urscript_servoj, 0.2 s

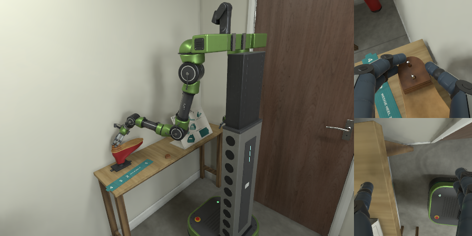R joints 57 -11 93 44 -60 100, 342 -491 24, 12 -10 -99, -99 -10 -11, 126, tips 0 -75 146, 12 74 147, -12 74 147. L joints 26 9 94 1 -53 114, 566 547 201, 12 69 -71, 93 -32 -16, 35, tips 0 28 145, 12 -19 145, -12 -30 147. Torso joints 733. Base. Camera -667 959 830, 72 -59 -36, -65 -76 -6
servoj([0.9978, -0.1842, 1.6222, 0.7667, -1.0521, 1.7495]) # right
rq_move(0) # right
set_thumb([0.000, -0.075, 0.146]) # right
set_index([0.012, 0.074, 0.147]) # right
set_middle([-0.012, 0.074, 0.147]) # right
servoj([0.4608, 0.1536, 1.6479, 0.0245, -0.9294, 1.9956]) # left
rq_move(184) # left
set_thumb([0.000, 0.028, 0.145]) # left
set_index([0.012, -0.019, 0.145]) # left
set_middle([-0.012, -0.030, 0.147]) # left
set_torso([0.733])
set_base([0.000, 0.000, 0.0000])

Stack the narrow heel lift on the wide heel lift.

servoj([0.9969, -0.1841, 1.6220, 0.7660, -1.0515, 1.7504]) # right
servoj([0.4604, 0.1561, 1.6377, 0.0253, -0.9217, 1.9955]) # left
rq_move(215) # left
set_thumb([0.000, 0.020, 0.144]) # left
set_middle([-0.012, -0.016, 0.144]) # left
